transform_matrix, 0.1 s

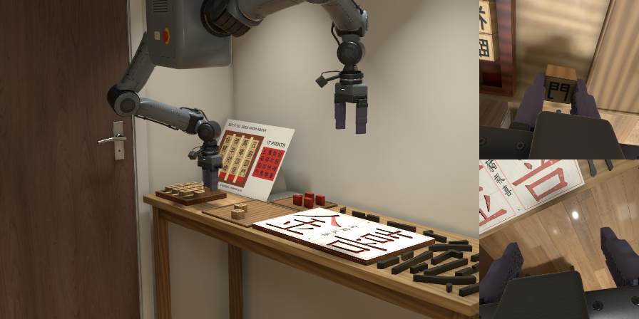R 325 -399 382, 0 0 -100, 0 -100 0, 94. L 187 327 76, 0 0 -100, 22 -98 0, 33. Base. Camera -797 -2146 692, 40 90 -19, 91 -41 -2
right matrix: 1.000 -0.001 0.000 0.325 -0.001 -1.000 0.001 -0.399 0.000 -0.001 -1.000 0.382; gripper: 0.094
left matrix: 0.976 0.219 -0.002 0.187 0.219 -0.976 -0.001 0.327 -0.002 0.000 -1.000 0.076; gripper: 0.033
base: 0.000 0.000 0.000

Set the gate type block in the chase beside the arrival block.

right matrix: 1.000 -0.001 0.000 0.325 -0.001 -1.000 0.000 -0.399 0.000 0.000 -1.000 0.382
left matrix: 0.971 0.237 -0.001 0.165 0.237 -0.971 -0.001 0.373 -0.001 0.001 -1.000 0.076; gripper: 0.000
